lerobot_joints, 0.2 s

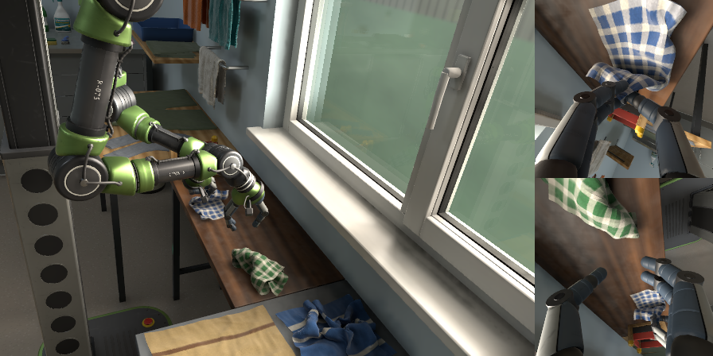R joints -8 -24 113 -10 -48 -151, 386 -172 120, 5 16 -99, -97 25 -1, 47, tips 0 -33 146, 12 32 147, -12 31 147. L joints -46 -3 83 -14 -113 50, 360 102 74, 46 51 -73, -89 24 -39, 0, tips 0 7 145, 12 -2 146, -12 -2 146. Torso joints 779. Base. Camera -38 -1076 822, 41 77 -48, 90 -42 10
{"right_j1.pos": -7.8, "right_j2.pos": -23.5, "right_j3.pos": 112.7, "right_j4.pos": -9.6, "right_j5.pos": -48.5, "right_j6.pos": -150.7, "right_grip.pos": 37, "right_thumb_x.pos": 0.0, "right_thumb_y.pos": -32.7, "right_thumb_z.pos": 145.6, "right_index_x.pos": 11.5, "right_index_y.pos": 31.5, "right_index_z.pos": 146.5, "right_middle_x.pos": -11.5, "right_middle_y.pos": 31.4, "right_middle_z.pos": 146.7, "left_j1.pos": -46.1, "left_j2.pos": -3.3, "left_j3.pos": 82.7, "left_j4.pos": -13.7, "left_j5.pos": -112.9, "left_j6.pos": 49.7, "left_grip.pos": 0, "left_thumb_x.pos": 0.0, "left_thumb_y.pos": 7.5, "left_thumb_z.pos": 144.8, "left_index_x.pos": 11.5, "left_index_y.pos": -2.3, "left_index_z.pos": 146.3, "left_middle_x.pos": -11.5, "left_middle_y.pos": -1.9, "left_middle_z.pos": 145.7, "t1.pos": 778.9, "forward.pos": 0.0, "left.pos": 0.0, "turn_left.pos": 0.0}

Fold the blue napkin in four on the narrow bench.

{"right_j1.pos": -8.0, "right_j2.pos": -23.4, "right_j3.pos": 112.7, "right_j4.pos": -9.7, "right_j5.pos": -48.6, "right_j6.pos": -150.6, "right_grip.pos": 37, "right_thumb_x.pos": 0.0, "right_thumb_y.pos": -32.8, "right_thumb_z.pos": 145.5, "right_index_x.pos": 11.5, "right_index_y.pos": 31.8, "right_index_z.pos": 146.8, "right_middle_x.pos": -11.5, "right_middle_y.pos": 31.5, "right_middle_z.pos": 146.6, "left_j1.pos": -46.0, "left_j2.pos": -3.4, "left_j3.pos": 82.7, "left_j4.pos": -13.8, "left_j5.pos": -112.7, "left_j6.pos": 49.5, "left_grip.pos": 0, "left_thumb_x.pos": 0.0, "left_thumb_y.pos": -22.9, "left_thumb_z.pos": 124.9, "left_index_x.pos": 11.5, "left_index_y.pos": 22.1, "left_index_z.pos": 131.8, "left_middle_x.pos": -11.5, "left_middle_y.pos": 20.6, "left_middle_z.pos": 132.2, "t1.pos": 778.9, "forward.pos": 0.1, "left.pos": -0.1, "turn_left.pos": 0.0}
